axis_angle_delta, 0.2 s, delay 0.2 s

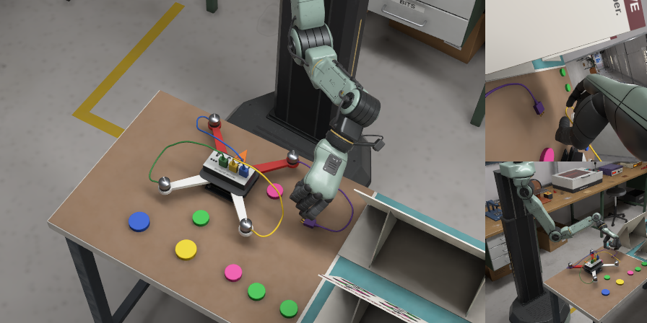R 571 355 75, 29 -42 -86, 91 41 10, 14, tips 22 33 128, 23 80 131, 8 52 89, -13 49 80. Camera 1480 810 1650, -48 -33 -81, -57 82 0

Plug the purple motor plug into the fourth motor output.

position: 0.0 1.0 -3.7; rotation: 0.27 0.35 -0.90 15.6; thumb: 0.0 0.0 0.0; middle: 0.0 0.0 -0.1; ring: 0.0 0.0 -0.1
